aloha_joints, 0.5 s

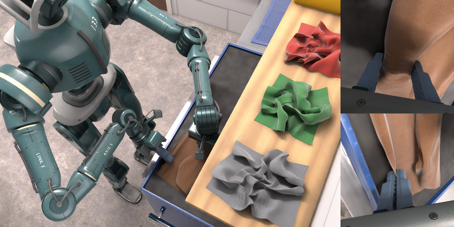R joints 59 37 -88 129 20 -92 -1, 421 -103 410, 64 -1 -77, 77 0 64, 2. L joints 69 4 -73 66 64 -95 -33, 520 -9 407, 0 0 -100, -100 0 0, 42. Torso joints 499. Base. Camera 736 -403 1417, -34 39 -86, 86 49 -12
[1.209, 0.070, -1.267, 1.144, 1.124, -1.661, -0.577, 0.39, 1.032, 0.649, -1.540, 2.244, 0.352, -1.614, -0.019, 0.02, 0.499, 0.000, 0.000, 0.000]

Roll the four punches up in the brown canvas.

[1.212, 0.062, -1.267, 1.117, 1.123, -1.653, -0.593, 0.27, 1.032, 0.649, -1.541, 2.245, 0.351, -1.614, -0.018, 0.03, 0.499, 0.000, 0.000, 0.000]
